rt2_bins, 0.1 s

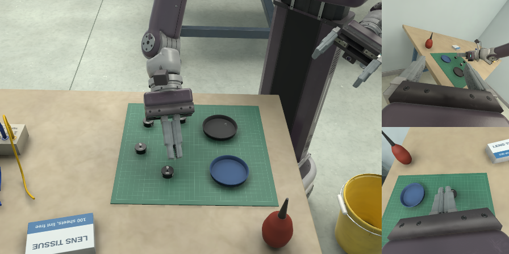R 630 120 900, 47 62 -62, 79 -61 0, 5. L 282 268 1007, 99 -1 -14, 2 -97 25, 94. Camera 1021 487 1464, -56 -47 -68, -66 75 3

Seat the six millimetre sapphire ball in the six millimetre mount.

0 132 128 127 128 127 129 242 128 128 128 128 128 128 0
